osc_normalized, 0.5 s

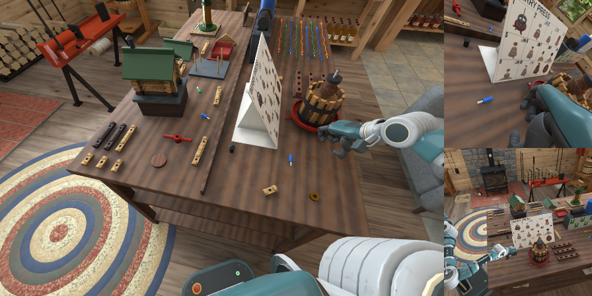R 360 -466 128, 0 -1 -100, 99 14 0, 24, tips 16 20 107, 16 74 107, 6 43 74, -10 40 65, -21 39 59. Base. Camera 120 -27 631, 56 -17 -81, -29 -96 0

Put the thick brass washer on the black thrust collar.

[-0.400, 0.226, -0.346, 0.007, 0.000, 0.050, 0.47, -0.001, -0.010, 0.001, 0.000, 0.009, 0.003, 0.001, 0.000, 0.006, 0.000, 0.001, 0.006, 0.000, 0.000, 0.000, 0.000, 0.000, 0.000]
